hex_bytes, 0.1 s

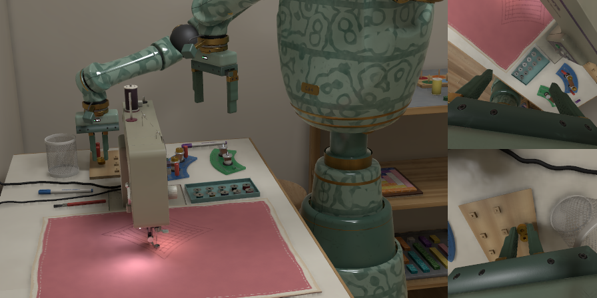R -345 654 1849, 1 100 0, -98 1 -17, 19. L -29 445 1605, 0 100 0, -63 0 78, 110. Base. Camera 696, -1 33 94, 100 2 0

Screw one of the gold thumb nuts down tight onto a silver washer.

7F57797417F57FE7A9DFB800800800800800800000800800800
